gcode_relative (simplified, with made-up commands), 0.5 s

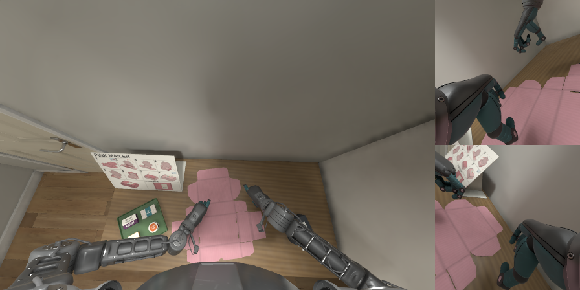R 242 -170 152, 1 0 -100, 87 50 1, 29, tips 16 16 107, 16 77 108, 6 43 74, -10 40 66. L 182 64 109, 22 -19 -96, -83 48 -29, 29, tips 16 -16 107, 16 -77 108, 6 -43 74, -10 -40 66. Base. Head 0 69. Camera 216 0 951, 36 0 -93, 0 -100 0

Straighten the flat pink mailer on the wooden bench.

T1 G91 G1 X0.0 Y0.0 Z0.0 A0.0 B0.0 C0.0 S28.8
T2 G91 G1 X-11.2 Y87.9 Z-29.2 A4.0 B1.4 C-2.4 S28.6
